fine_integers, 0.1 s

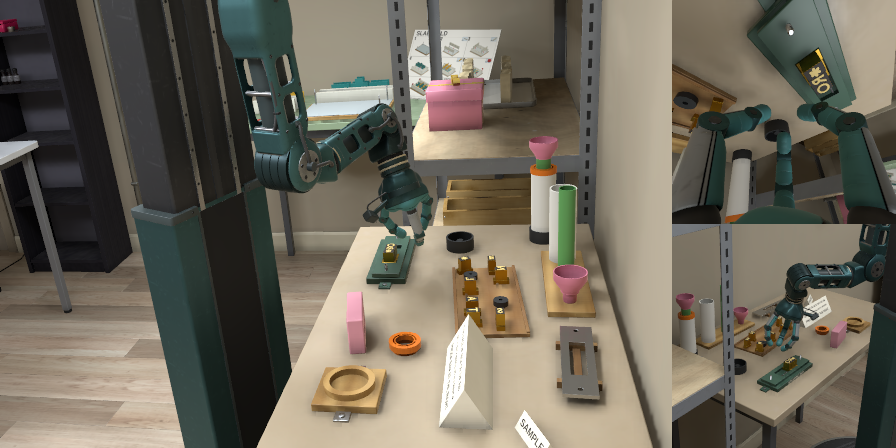R 118 335 84, -5 38 -92, -73 62 29, 34, tips 0 -26 152, 22 13 152, -21 12 152. Base. Camera 850 -805 647, -59 72 -36, 79 60 -10
11782,33504,8422,-12046,27254,5700,3405,0,-2566,15193,2245,1296,15225,-2113,1220,15233,0,0,0

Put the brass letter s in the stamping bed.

15117,32979,9190,-6929,28256,7532,3410,0,-2546,15188,2189,1321,15227,-2181,1224,15252,-2,0,0
